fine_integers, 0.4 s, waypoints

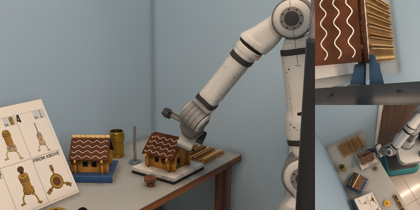R 458 89 102, 68 -41 -61, 23 -67 71, 6. Camera -738 961 568, 82 -52 -22, -53 -85 -1
45759,8926,10192,22593,6525,7937,578

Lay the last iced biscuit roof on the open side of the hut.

45796,8896,10129,22669,6335,7909,1677
